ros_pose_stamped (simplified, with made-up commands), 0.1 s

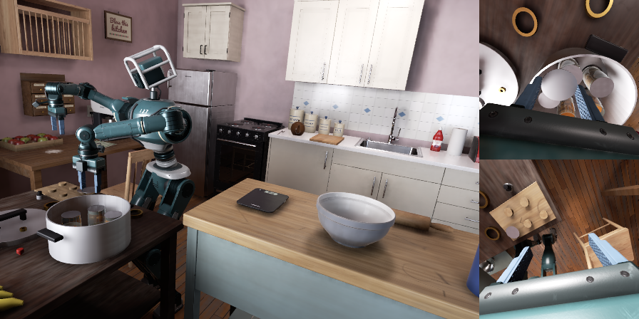R 398 -299 286, -1 0 -100, 0 -100 0, 100. L 485 296 178, 0 0 -100, -40 92 0, 60. Base. Camera 923 1426 633, -72 -64 -27, -68 73 8
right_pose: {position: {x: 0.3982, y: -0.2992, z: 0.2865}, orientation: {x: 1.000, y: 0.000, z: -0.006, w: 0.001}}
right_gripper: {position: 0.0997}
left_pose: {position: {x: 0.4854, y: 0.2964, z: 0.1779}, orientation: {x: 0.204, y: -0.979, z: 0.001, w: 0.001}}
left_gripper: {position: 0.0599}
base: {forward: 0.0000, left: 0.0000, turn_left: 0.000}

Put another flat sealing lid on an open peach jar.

right_pose: {position: {x: 0.3981, y: -0.2991, z: 0.2865}, orientation: {x: 1.000, y: 0.000, z: -0.006, w: 0.001}}
left_pose: {position: {x: 0.5015, y: 0.3581, z: 0.1772}, orientation: {x: 0.262, y: -0.965, z: -0.003, w: 0.003}}
left_gripper: {position: 0.0507}
base: {forward: 0.0001, left: -0.0001, turn_left: 0.000}
